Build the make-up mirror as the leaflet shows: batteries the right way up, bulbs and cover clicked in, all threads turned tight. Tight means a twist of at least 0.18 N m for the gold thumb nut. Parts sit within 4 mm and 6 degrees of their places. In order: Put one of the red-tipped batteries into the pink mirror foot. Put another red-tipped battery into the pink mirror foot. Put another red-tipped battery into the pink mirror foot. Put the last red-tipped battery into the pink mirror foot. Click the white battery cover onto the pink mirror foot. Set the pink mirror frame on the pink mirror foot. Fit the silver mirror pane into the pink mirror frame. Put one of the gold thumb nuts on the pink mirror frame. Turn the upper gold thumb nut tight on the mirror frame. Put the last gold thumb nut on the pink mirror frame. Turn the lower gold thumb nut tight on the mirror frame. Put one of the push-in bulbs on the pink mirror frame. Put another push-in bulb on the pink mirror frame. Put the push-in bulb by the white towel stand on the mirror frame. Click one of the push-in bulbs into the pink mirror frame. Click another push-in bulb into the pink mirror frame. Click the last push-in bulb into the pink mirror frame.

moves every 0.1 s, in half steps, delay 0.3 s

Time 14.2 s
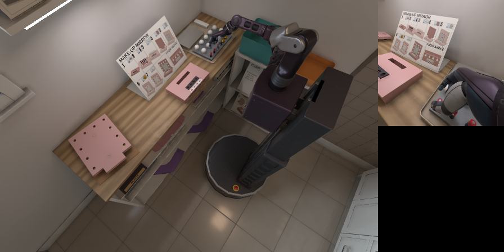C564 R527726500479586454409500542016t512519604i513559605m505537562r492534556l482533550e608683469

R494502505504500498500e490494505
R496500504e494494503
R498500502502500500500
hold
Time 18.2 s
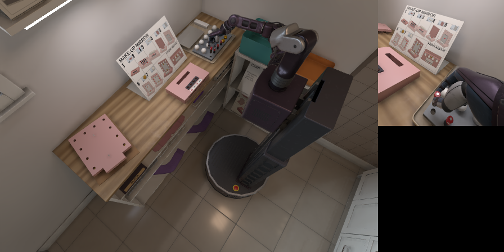C564 R524724499482593468407494536003t513527604i513549605m505537557r492534551l482533546e609679471

R487504459536482503500
R487502461534482503500m500501498r500501498
R489504461534484503500
R489506459534484503500
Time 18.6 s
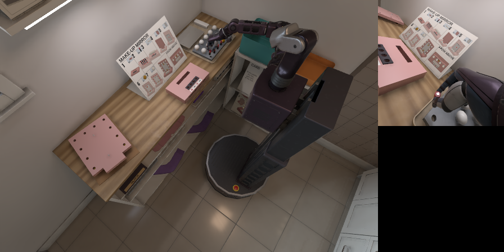C564 R521724492483598491403485521003t513527604i513548605m505537554r492533549l482534544e613676470

R489504459534482503500
R489504461536482503500
R489506461536484503500r499501499l500501499
R489506461534484503500
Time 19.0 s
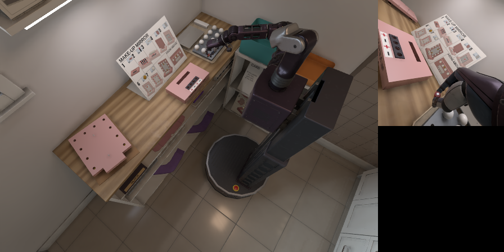C564 R519725485481597513402480504004t513527604i513548605m505538553r492534548l482534543e615676469

R489506461534482503500
R489506461536482503500
R489506461536484503500
R491506461536484503500
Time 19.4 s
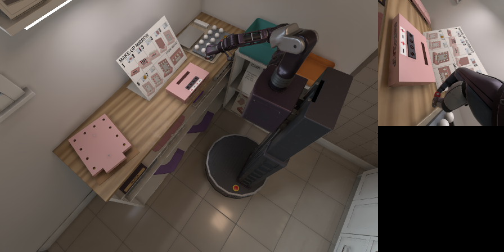C564 R516727477475589538403479484004t513527604i513548605m505538553r491535547l482535543e615679469

R489506461536482503500
R489508463536482503500e492522495
R491508463536484501500
R489506463536484503500
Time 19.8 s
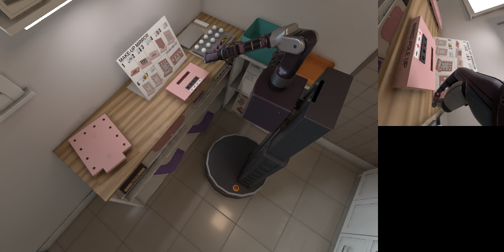C564 R514727470468578554406483469004t513527604i513548605m505538553r491535547l482535543e614685467

R489508461534484503500
R491510463534484503500
R491514465534484503500
R492530473526488502500
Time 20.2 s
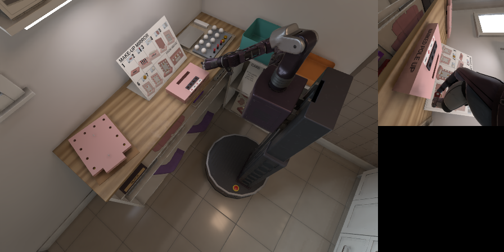C564 R512729463459561568411491455004t513527604i513548605m505538553r491535547l482535543e612691466

R495546484516492499500t501511497i502489496r500501500
R499542492t500504499i500496499
R500530496t500499500i500501500r500499500
R500516498t500497500i500503500r500499500
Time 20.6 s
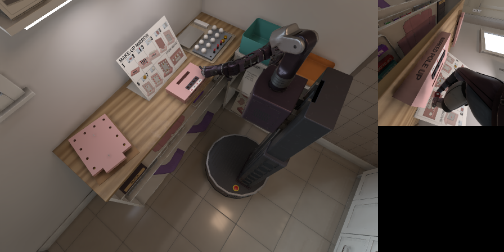C564 R510734458452547574416500446004t513527604i513548605m505538553r491535547l482535542e610698462

Rt500495500i499505500
Rt500494500i499508499m500498503r500500503l500499503
Rt500498500i499506500m500499503r500499503
Rt500501500i500503500m500499506r500499506l500499505
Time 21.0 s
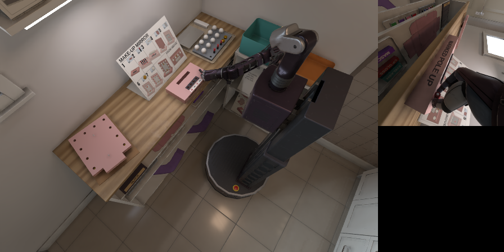C564 R510738457452547574416500445009t513523604i513551606m505538553r491535547l482535542e610700461

Rm500500504l500499502
Rr500499503l500500501
Rm500500502r500500502l501500501
R498498500m500500502
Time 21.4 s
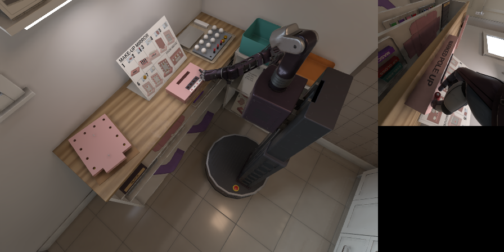C564 R510738458452547574416500445012t513522604i513557605m505536558r492534553l481533547e610700461

hold
R498500500m500500502r500500501l500500501
Rl500500501
Rm500500502l500500501
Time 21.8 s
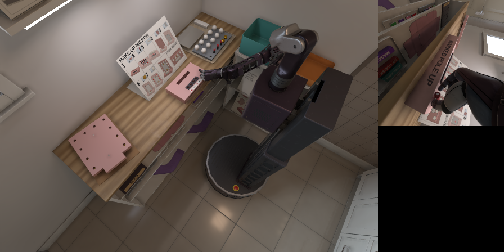C564 R510738458452547574416500446012t513522604i513557605m505536560r492534555l482533548e610700461

Rl500500501
R498498502494500498500
R496494506485500491500
R495492508475500484500
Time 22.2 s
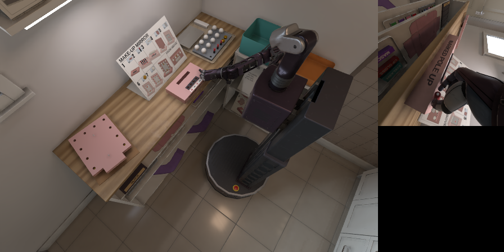C564 R510738458452547574416500446012t513522604i513557605m505536562r492533555l482533549e610700461

R493494507470500479500
R493496509468500479500
R491496509468500479500
R493494509466500477500
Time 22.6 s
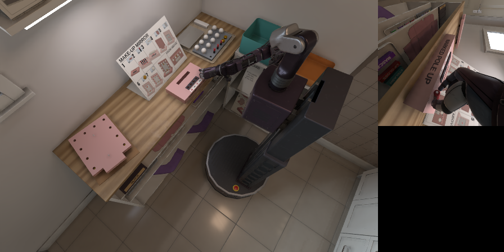C564 R509738459458563565416500446012t513522604i513557605m505536562r492533555l482533549e608694465

R493494509466500477500
R491496509466500479500
R491498507468500479500
R491496507468500479500
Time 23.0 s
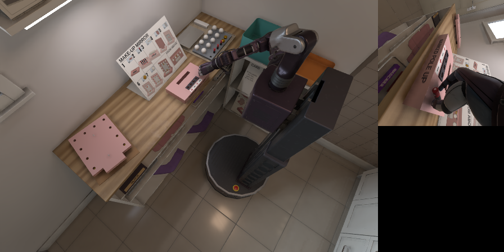C564 R508738461469583548416500446012t513522604i513557605m505536562r492533555l482533549e603687470

R493496509466500477500
R493496509466500477500
R491498507468500479500
R491498509468500479500
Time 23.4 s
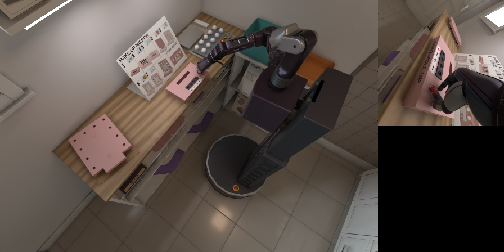C564 R507738463483595526416500446012t513522604i513557605m505536562r492533555l482533549e597683472

R491498509466500479500
R491498509468500479500
R493500509468500479500
R493498509468500479500
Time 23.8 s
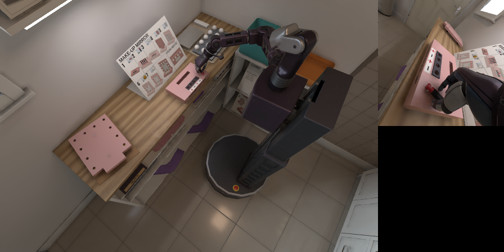C564 R506737465499600502416500446012t513522604i513557605m505536562r492533555l482533549e589683472

R491500507468500479500
R491500507472500480500e443500489
R493500507475500482500e443490491
R498500504483500487500e458488495
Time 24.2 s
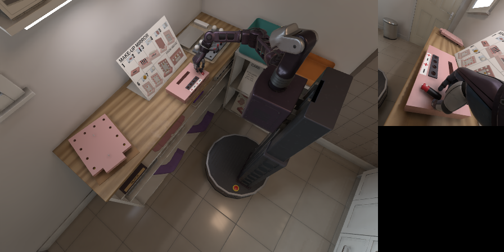C564 R505737466514596477416499446012t513522604i513557605m505536562r492533555l482533549e578686470

hold
hold
R500498498500500500500
hold
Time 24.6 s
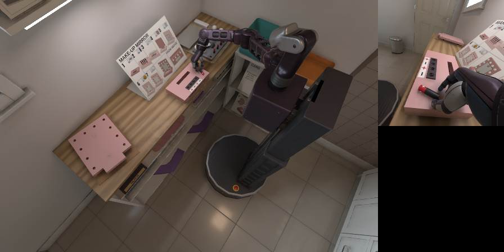C564 R504738467523591465416500446012t513522604i513557605m505536562r492533555l482533549e570684469

hold
hold
hold
R502498498
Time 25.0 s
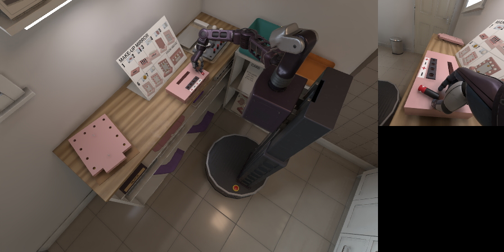C564 R504737467523591464416500445012t513522604i513557605m505536562r492533555l482533549e569684469

R502498496
R502498496
hold
hold
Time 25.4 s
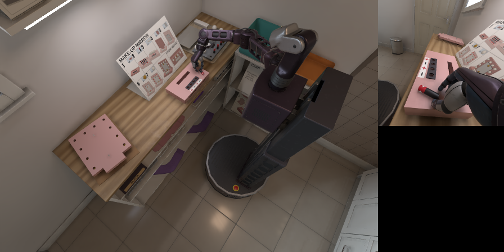C564 R504737467523591465416500446012t513522604i513557605m505536562r492533555l482533549e570684469

R504500496500502500500t500504500i500495500
R506502497500504500500
R504502496500504500500t500504500i500494500
Rt500503500i501494500
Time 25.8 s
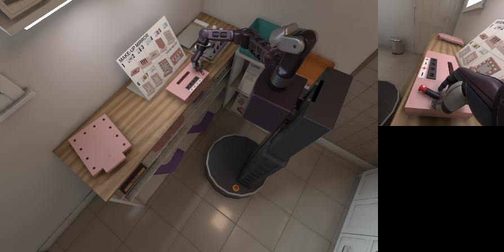C564 R504737467522591464416500446010t513523604i513556606m505536562r492533555l482533549e570684469

Rt500503500i501494500
Rt499500500i501498499
R502496498t500506498i501493497m500500499r500500499
R502476498502500500500t501512496i502488495m500500497r500500498l500500498
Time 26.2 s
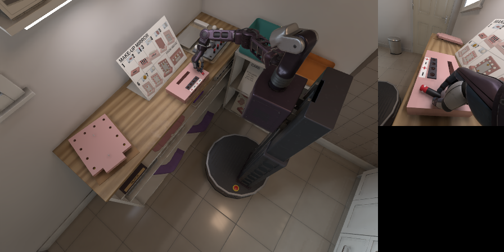C564 R505738467522591464415500447004t513526605i513550606m505536562r492533555l482533549e571684469

R500456496504500502500t502513496r500500497l501500498e513470513
R497448488513500507500t501508498i501493498m500500497
R494454477523500514500t501506498i500495498m500500497r500500498l501500498
R492470471529500518500r500500498
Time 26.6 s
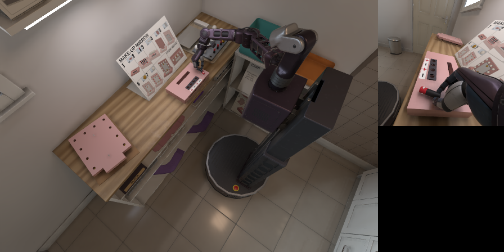C564 R505733467521591465415500447003t513527604i514549605m506536560r492533554l482533548e573681471

R492484471530500521500m500500497r500500498l500500498
R492494471530500521500t501506499r500501498
R490494471530500521500
R491494469530500521500
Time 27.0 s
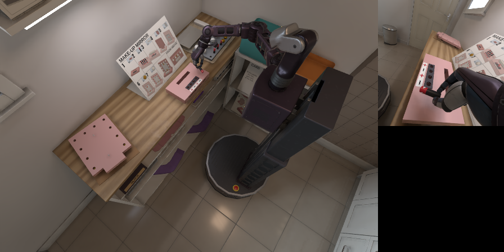C564 R503727463510598484415500447003t513527604i513550605m506536557r492533551l482533546e581676473

R492494469532498521500
R492496471532498521500
R491496469530500521500
R491496469530500521500
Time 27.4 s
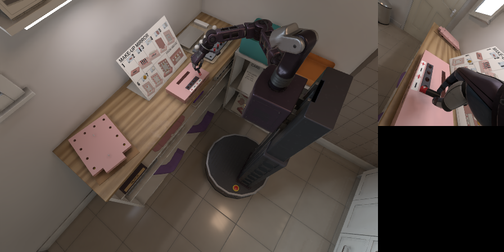C564 R500726458495600508415500447004t513527604i513549605m506536556r492534550l482533545e586674474

R492496471532498521500
R492498471533498519500
R490498471533500519500
R490498471532500521500e490520495
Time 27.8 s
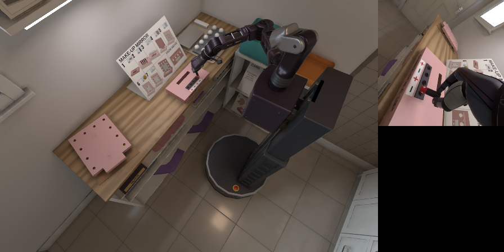C564 R498725452480593530416499446004t513527604i513549605m506536556r492534550l482533545e588675474

R490498471532500521500e489526493
R490498471532500521500
R488498473532500521500
R490498473532498521500
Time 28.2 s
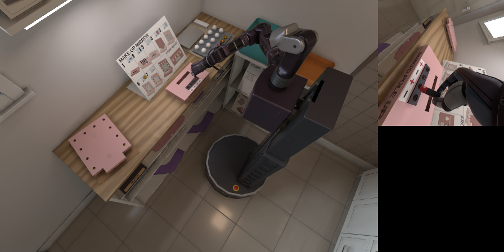C564 R496725447468580550416500446004t513527604i513549605m506536556r492534550l482533545e585680472

R490498471534498521500t501507498m500501499r500501499l500501499
R490500471534500521500t501506498i501495499
R490506473532500521500
R492520481523500516500t501507498i501493498r500501499
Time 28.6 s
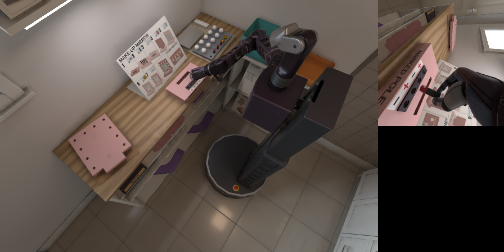C564 R493724442456560567416500445004t513527604i513549605m506537555r492534550l482534545e582689469

R495528488513500509500t501505498i501493498m500500499l500500499
R499520492
Rt500505498i501494498
R500500498502500500500
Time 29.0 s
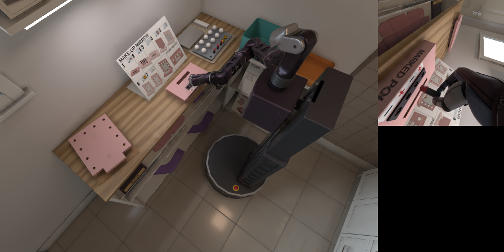C564 R491726439451543576416500445004t514527604i513550605m506537555r492536548l482534544e579698465

hold
hold
hold
hold
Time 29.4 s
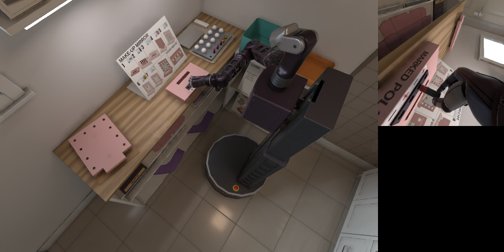C564 R491728438450542576416500446004t514527604i513549605m506537554r492536548l482534543e579698464

R498500500
hold
hold
hold
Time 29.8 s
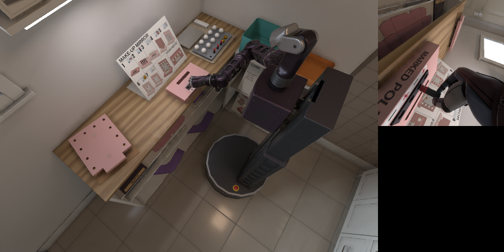C564 R491728439450542576416500445004t514527604i513549605m506537554r492536548l482534543e579698464

R498500500496500498500
R496504500494500496500
R496506500
R498510498
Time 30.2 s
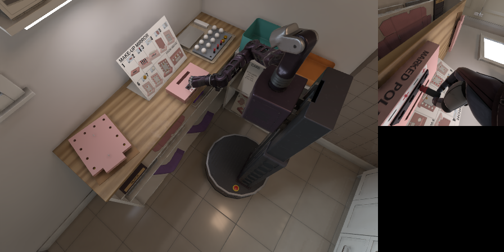C564 R491728439451543576416500445004t514527604i513549605m506537554r492536548l482534543e579698465

hold
hold
hold
R500516498e498500500
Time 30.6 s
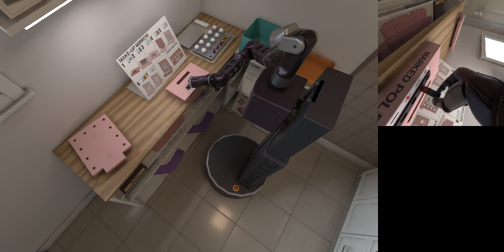C564 R491729439451545575416500446004t514527604i513549605m506537554r492536548l482534543e579698464

R500534498t500505499i500496499m500500501l500500501
R498538498t500502500i500499500m500500501l500500501
R500532498t500499500i500501500m500500499l500500499
R500520498t500497500i500503500m500500499l500500499
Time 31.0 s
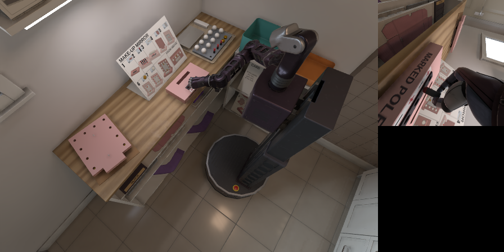C564 R491733439451545575416500446004t514527604i513550605m506537554r492536548l482534544e579699464

Rt500496500i500504500
hold
Rt500499500i500504500m500500502r500499502l500500502
Rt500499500m500498504r500498503l501499503
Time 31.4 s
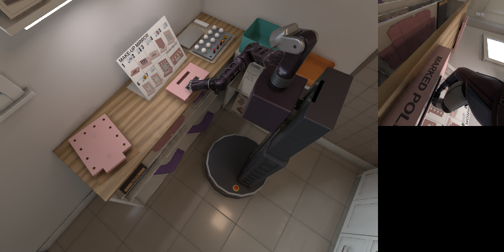C564 R490737439451545575416500445008t513524604i513553605m506537554r492536548l481534543e579701463

Rm500499506r500499502l501498503
R500496498m499500505r500500502l501499504
R500478498t499499501i499501500m499501504r500500502
R502458502498500500500t499497501i499502500m500500502
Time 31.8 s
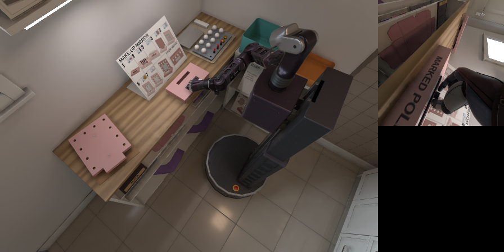C564 R491737439451545575416500445011t513522604i513556605m506536558r492534551l482533546e579701463

R509450517488504499500m500500502r500500502l500500501
R519456536480510496500l500500501
R526472548472514496500r500500502l500500501
R528488554468516495500
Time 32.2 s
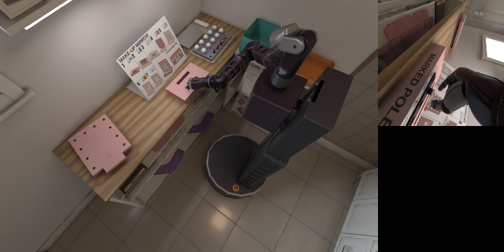C564 R491731440452548574416499446015t513520605i512558605m505536561r492534553l482533549e580697465

R527494556468516495500
R527496556468514493500
R529496557466514493500
R529496557466516495500e545454512
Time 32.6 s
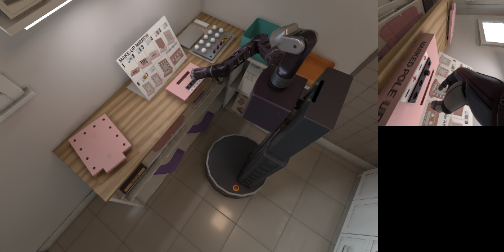C564 R498727452462565566410491457016t512520605i512559606m505536562r492534555l482533550e590689470

R529496559466516495500
R529498559468514493500
R529496557468514493500
R529496559466516495500
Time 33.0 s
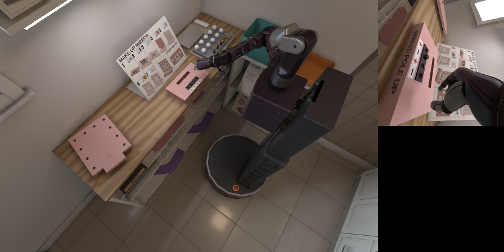C564 R504727464472581552406486470016t512520605i512559606m505536562r492534555l482533550e599680472

R529498559466516495500
R529498559468516495500
R529496557468514495500
R531498559466516493500
